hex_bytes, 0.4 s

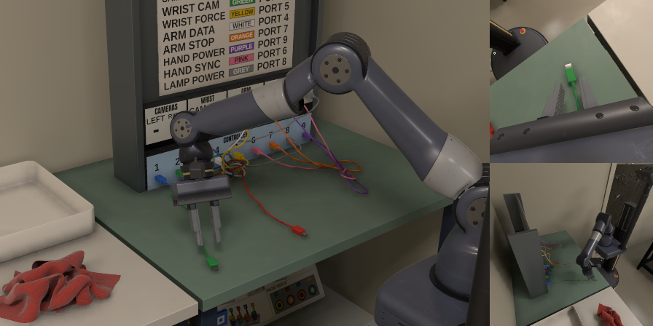R -57 744 1305, 17 89 -42, -93 0 -36, 28. Base. Camera 795, 1 40 91, 100 -2 0

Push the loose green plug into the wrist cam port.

8107F19117ED7E6831BF6800800800
